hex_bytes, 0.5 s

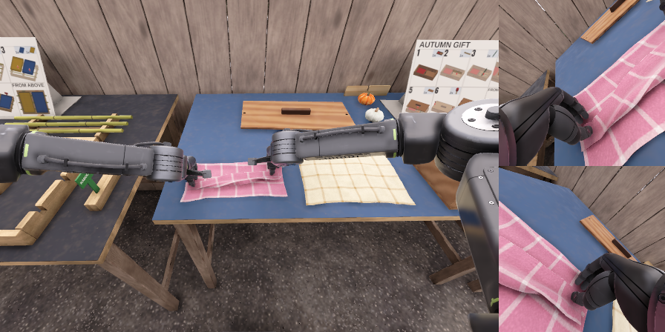R 69 469 439, 0 100 3, -2 -3 100, 12, tips 13 27 104, 18 52 106, 3 52 106, -10 53 102, -23 54 92. L -167 469 394, -1 100 3, 8 3 -100, 12, tips 12 -27 104, 18 -52 105, 3 -52 105, -11 -52 102, -23 -54 92. Base. Head 0 46. Camera 482, 0 72 70, 100 0 0

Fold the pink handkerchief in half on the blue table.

7FF7B7809800800800A407FF78680180084980580084F8098008438007FF84B800806841804800800800A3580D8738088007BC8008007BC7FF8007B18007FF7BA800800800800800800
